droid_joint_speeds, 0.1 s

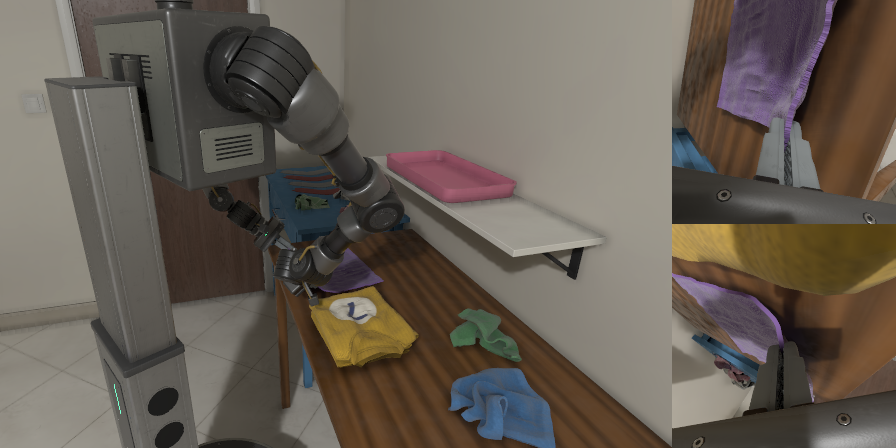R joints 48 0 -145 82 38 -64 -144, 395 34 52, 68 35 -64, -73 28 -63, 3. L joints 45 43 -121 80 28 -8 -9, 477 258 51, 59 -50 -63, -61 24 -76, 3. Torso joints 934. Base. Camera -319 -829 699, 63 68 -38, 74 -67 1

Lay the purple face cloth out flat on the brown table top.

[-0.21, -0.04, -0.01, -0.25, 0.23, 0.08, -0.22, 0.97, -0.16, -0.05, 0.01, -0.16, 0.20, 0.08, -0.06, 0.97, 0.009, 0.000, 0.000, 0.00]
